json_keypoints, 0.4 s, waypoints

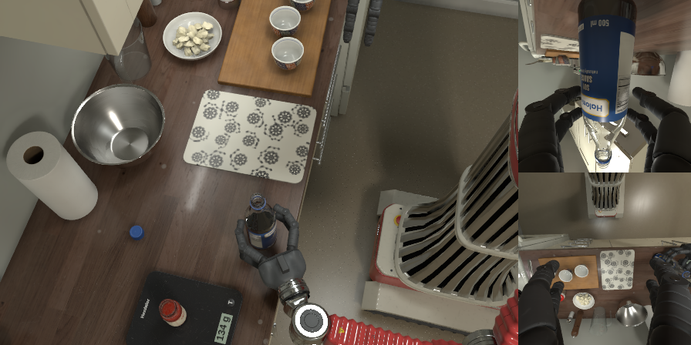R 471 -23 421, 0 0 -100, 0 100 0, 126, tips 18 -74 147, 18 74 147, -18 74 147, -18 -74 147. L 593 315 117, 60 -80 -9, 80 60 0, 72, tips 18 48 147, 18 -40 147, -18 -40 147, -18 40 147. Camera 455 667 1152, 15 -40 -90, -97 -24 -5
{"right": {"points": [470.7, -22.6, 540.9, 470.5, -95.6, 420.9, 470.6, 50.5, 420.9], "thumb": [18.4, -73.8, 146.7], "index": [18.4, 73.6, 146.7], "middle": [-18.4, 73.6, 146.7], "ring": [-18.4, -73.6, 146.7]}, "left": {"points": [520.9, 410.6, 127.7, 629.4, 342.4, 117.1, 555.9, 287.4, 117.1], "thumb": [18.4, 47.9, 147.3], "index": [18.4, -40.0, 146.5], "middle": [-18.4, -39.9, 146.5], "ring": [-18.4, 39.9, 146.5]}}

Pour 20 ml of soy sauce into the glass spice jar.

{"left": {"points": [521.0, 410.6, 127.5, 629.3, 342.5, 116.9, 556.0, 287.5, 116.9], "thumb": [18.4, 44.6, 147.0], "index": [18.4, -42.7, 146.9], "middle": [-18.4, -42.7, 146.9], "ring": [-18.4, 42.7, 146.9]}}
